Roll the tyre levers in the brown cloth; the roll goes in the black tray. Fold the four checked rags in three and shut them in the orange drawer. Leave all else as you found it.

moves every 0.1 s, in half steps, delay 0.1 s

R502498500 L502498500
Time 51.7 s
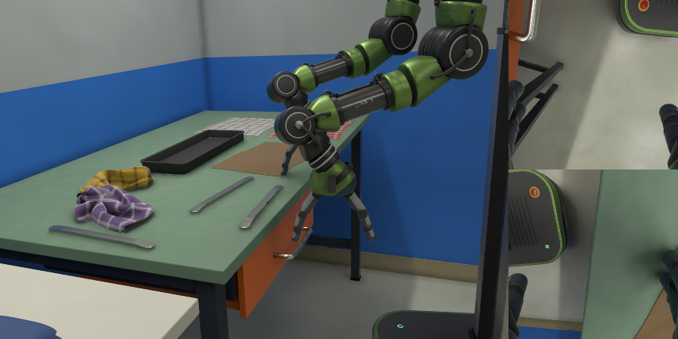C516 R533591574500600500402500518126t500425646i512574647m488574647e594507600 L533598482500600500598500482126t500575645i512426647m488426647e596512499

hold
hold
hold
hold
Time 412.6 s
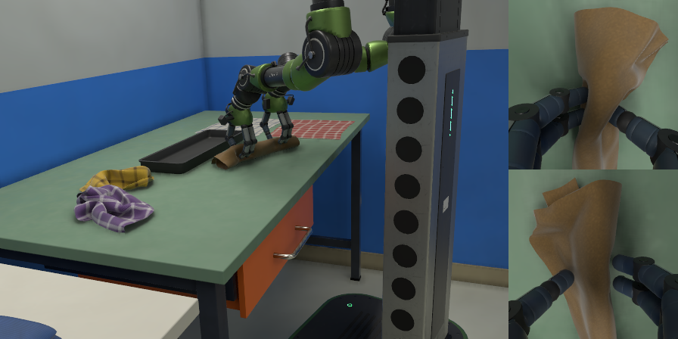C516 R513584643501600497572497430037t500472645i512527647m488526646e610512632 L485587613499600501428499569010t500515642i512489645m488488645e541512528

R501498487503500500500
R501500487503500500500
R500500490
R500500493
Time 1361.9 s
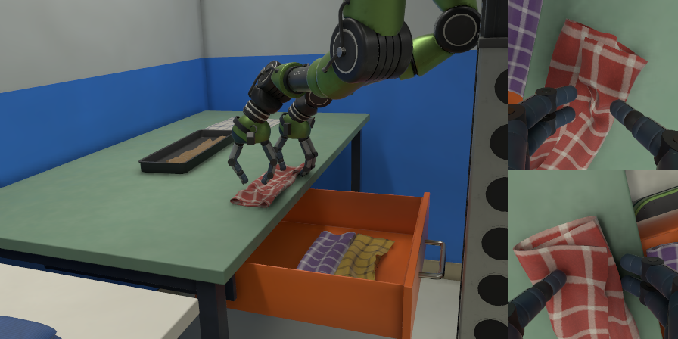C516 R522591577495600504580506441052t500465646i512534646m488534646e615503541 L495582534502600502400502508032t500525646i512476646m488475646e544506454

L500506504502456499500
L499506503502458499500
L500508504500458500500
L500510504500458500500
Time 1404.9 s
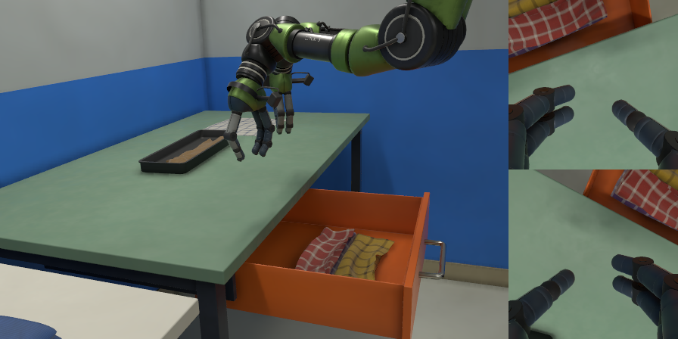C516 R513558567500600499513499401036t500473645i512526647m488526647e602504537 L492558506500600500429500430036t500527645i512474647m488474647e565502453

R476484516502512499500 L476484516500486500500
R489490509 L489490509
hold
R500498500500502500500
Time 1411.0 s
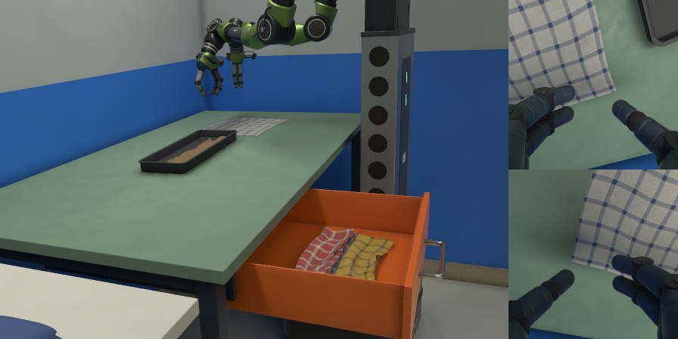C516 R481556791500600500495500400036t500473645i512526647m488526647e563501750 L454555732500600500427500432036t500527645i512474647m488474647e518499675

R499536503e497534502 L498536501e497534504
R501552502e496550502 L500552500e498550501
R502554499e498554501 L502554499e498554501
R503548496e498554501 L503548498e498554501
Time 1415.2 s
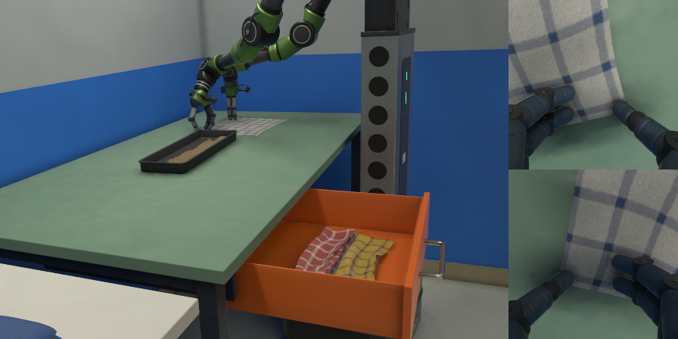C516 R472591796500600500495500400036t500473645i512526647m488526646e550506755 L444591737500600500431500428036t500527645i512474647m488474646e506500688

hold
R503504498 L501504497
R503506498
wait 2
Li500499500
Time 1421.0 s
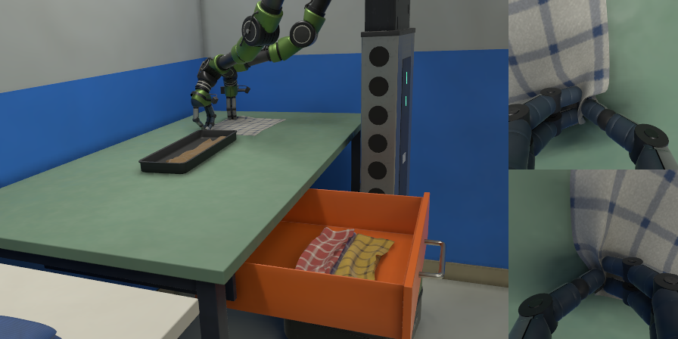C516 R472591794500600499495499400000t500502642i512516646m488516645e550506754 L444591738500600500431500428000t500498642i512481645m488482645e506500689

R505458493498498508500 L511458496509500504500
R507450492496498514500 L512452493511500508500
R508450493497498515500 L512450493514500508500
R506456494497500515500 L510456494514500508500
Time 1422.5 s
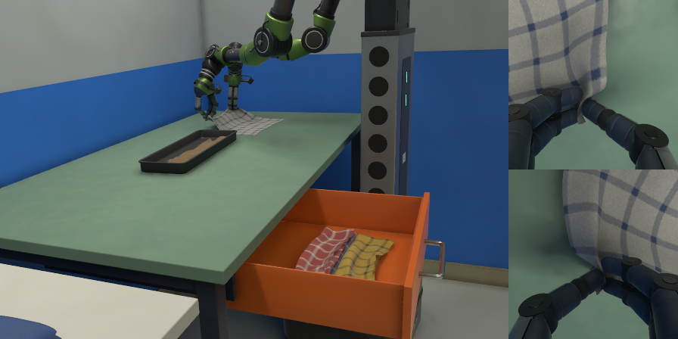C516 R473579792488599496496496400000t500502642i512515646m488515645e562512752 L447579738494599511431504428000t500498642i512482645m488482646e516509676

R504458495502498512500 L506458494508500510500
R504440495502498517500 L508440493511500512500
R504424495503498521500 L510424492513500516500
R504410495502500524500 L510412490515500519500
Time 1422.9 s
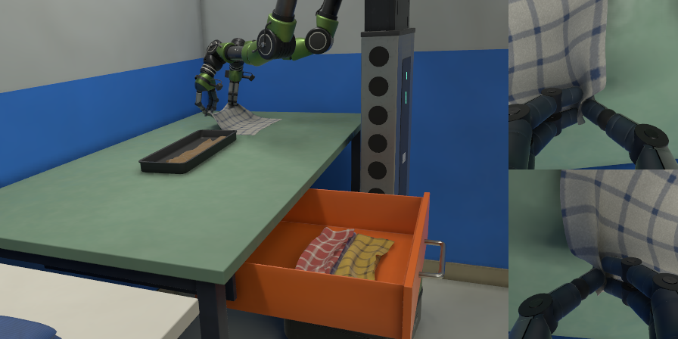C516 R473574792482598497497496400000t500502642i512515646m488515645e565513750 L447573737490598515431504428000t500498642i512482645m488482646e519511673

R505400493503498526500 L510402490516500521500
R503396494503498526500 L509398488516498521500
R502394492504498523500 L508394489515498519500
R499392494505500522500 L506394490512498518500
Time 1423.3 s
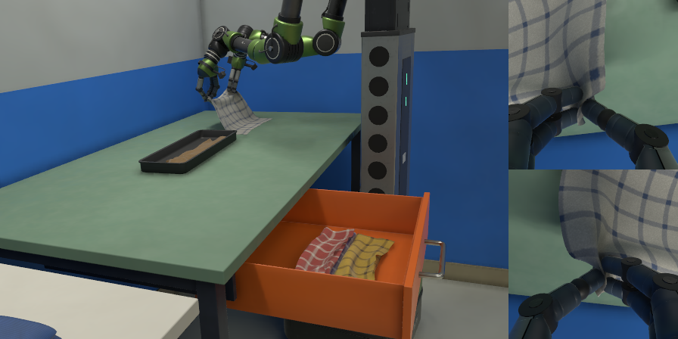C516 R473558791468595498498497400000t500502642i512515646m488515645e572515749 L449558736479595524431502428000t500498642i512482645m488482646e524514667

R499394494506500519500 L505394493511500517500
R499394494505500518500 L503394494509500516500
R500394496504498516500 L503396494508500514500
R500398496504498511500 L502398495506498510500
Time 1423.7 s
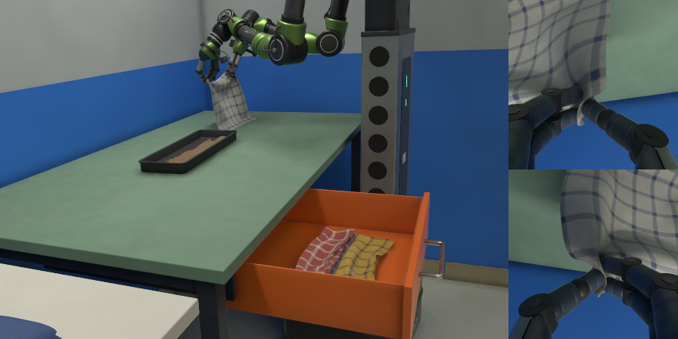C516 R473541790458591501498500400000t500502642i512515646m488515645e575516748 L449541735470590530431501428000t500498642i512482645m488482646e527515664

R501406497502500508500 L503406496505498509500
R501418497503500505500 L502420499
R502434499 L502434499500500504500
R500452500502500503500 L502452499
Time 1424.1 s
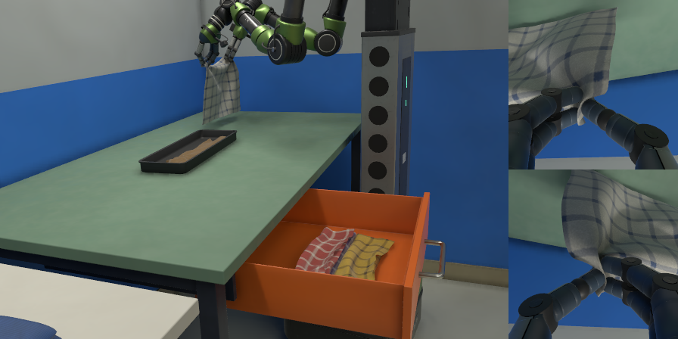C516 R472525790452588502499502400000t500503642i512515646m488515645e572515748 L449525734464588532432499427000t500498642i512482645m488482646e526515666

R502468499 L502466499501500502500
R502482499
hold
hold
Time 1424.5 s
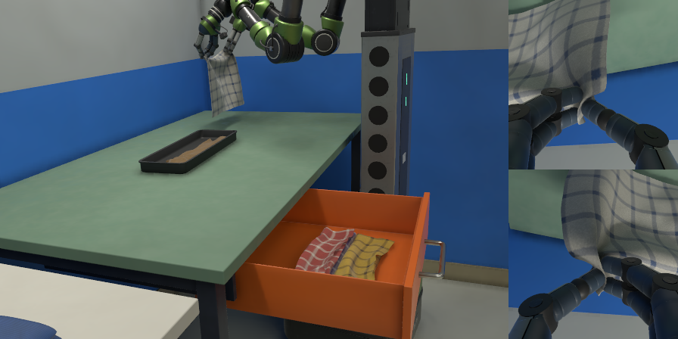C516 R472519790451587503499503400000t500503642i512515646m488515645e570515749 L449519734464587532432498427000t500498642i512482645m488482646e524514668

hold
hold
hold
hold
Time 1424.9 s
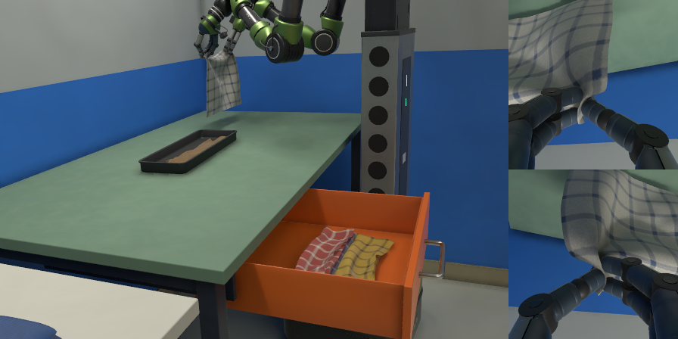C516 R472519790451587503499503400000t500503642i512515646m488515645e570515749 L449518734463587532432499427000t500498642i512482645m488482646e524514668

hold
hold
hold
hold
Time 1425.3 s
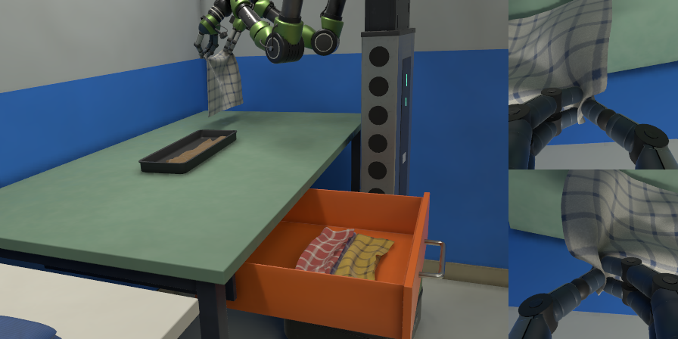C516 R472519790451587503499503400000t500503642i512515646m488515645e570515749 L449518734463587532432499427000t500498642i512482645m488482646e524514668

hold
R501504497 L501504497
R501512497 L503512498
R503528498 L503528498
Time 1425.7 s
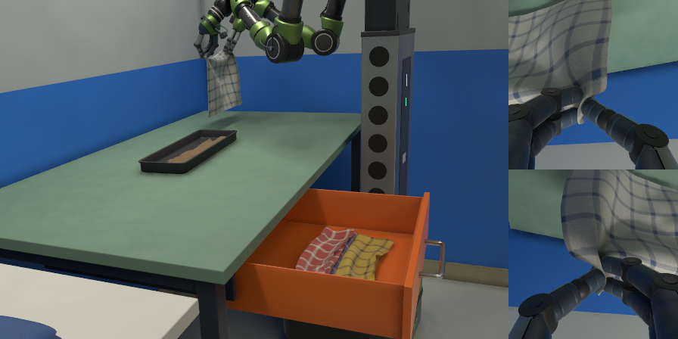C516 R472519790451587503499503400000t500503642i512515646m488515645e570515749 L449519734463587533432499427000t500498642i512482645m488482646e525514668

R505544497 L505544497
R513562495 L512564493
R522574490 L522574490
R537576484499500498500 L539576483499500498500
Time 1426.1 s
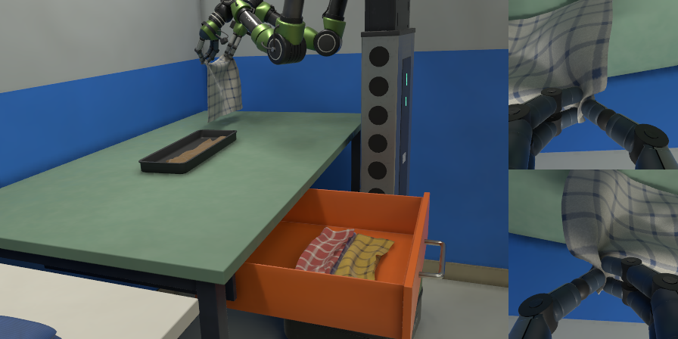C516 R472525790451587503499503400000t500503642i512515646m488515645e573516748 L449525734463587532432499427000t500498642i512482645m488482646e526515665

R552572478498500497500 L552572478
R562568472 L562568472498500497500
R569566471497500495500 L568566469497502495500
R569566471496500493500 L568566469498502492500
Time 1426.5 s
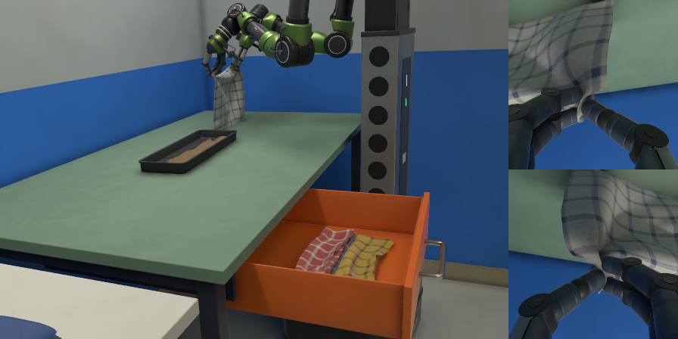C516 R479537787453588502499502400000t500502642i512515646m488515645e584517745 L456537731464588532432499427000t500498642i512482645m488482646e533517658

R567566472498500492500 L566568470497502490500
R565568473497498490500 L567568472497500490500
R565568473497498490500 L565568473495500491500
R565568473497498490500 L565568473495500491500
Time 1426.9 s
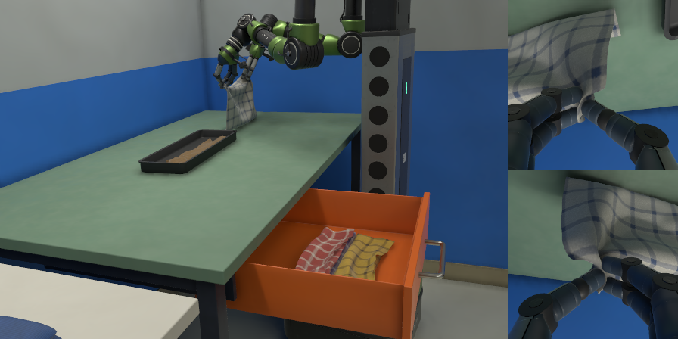C516 R492550782457590500499500400000t500502642i512515646m488515645e598518741 L469550726469590531431501427000t500498642i512482645m488482646e539518647

R567568472497500490500 L564568471497502490500
R567568472497500490500 L566568470496502489500
R567568472494500490500 L566568470496502489500
R564566471493498488500 L565566473495502487500
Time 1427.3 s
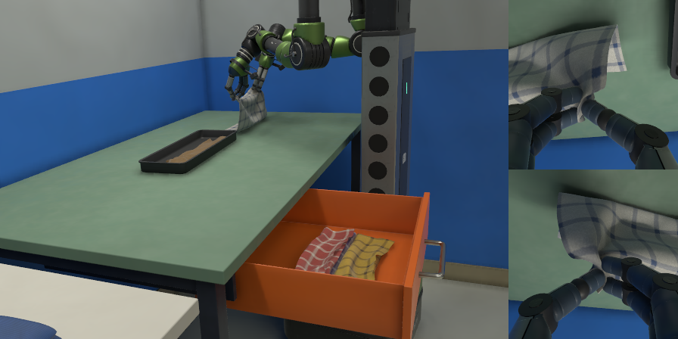C516 R502561778462592499500498400000t500502642i512515646m488515645e608517738 L479561722474592529431503428000t500498642i512482645m488482646e543518640

R562562472495498487500 L562564472495500487500
R555556476495498487500 L555556476495500487500
R548548480496498489500 L547548478494500490500
R535534485495500491500 L535532485497502490500
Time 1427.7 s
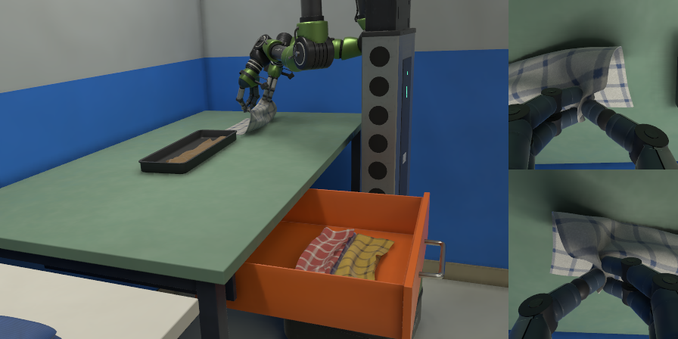C516 R511571774468595496500495400000t500502642i512515646m488515645e613516737 L488570718480594526431505428000t500498642i512482645m488482646e544518636

R525522488 L525522488
R515510494498500497500
R507504496 L507506496499500498500
hold
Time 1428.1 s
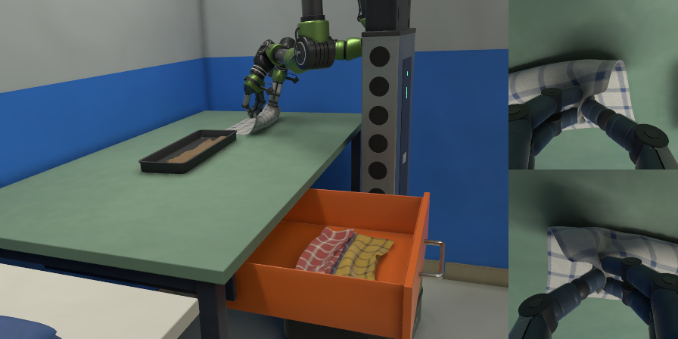C516 R516575772471596494500493400000t500502642i512515646m488515645e615515736 L493575716484596525431507428000t500498642i512482645m488482646e545517634

R502500499
hold
L502498499
R503500498 L503500498
R506504499501502497500 L506502499499500498500
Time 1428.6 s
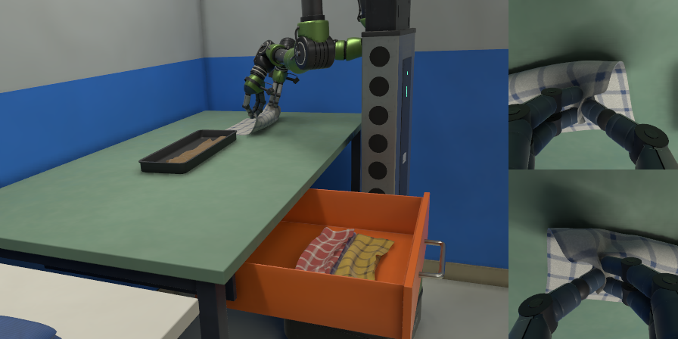C516 R516576772472596493500493400000t500502642i512515646m488515645e615515736 L493575716484596524431507428000t500498642i512482645m488482646e544517634

R511510499502502495500 L511508499495500496500
R517516498501504490500 L515516498492500493500
R516526500500504484500 L513526499488500491500
R507538505502504478500 L508540502483500486500
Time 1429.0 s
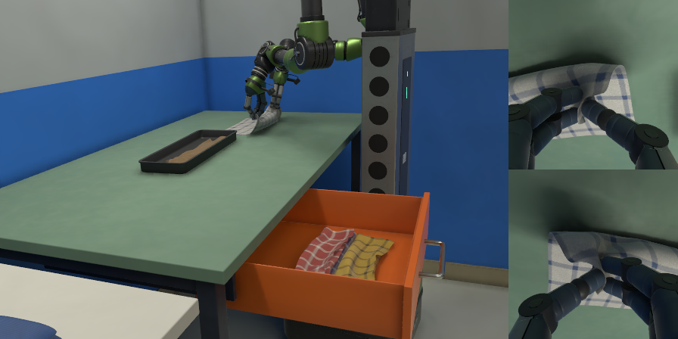C516 R518577772475597494499494400000t500502642i512515646m488515645e615515737 L495577716487597522431507428000t500498642i512482645m488482646e544517635

R494548510502504474500 L496546509480500484500
R481552515503502473500 L483550514479502482500
R474548515503500473500 L474546515480502484500
R475540512504500477500 L473542513483500486500
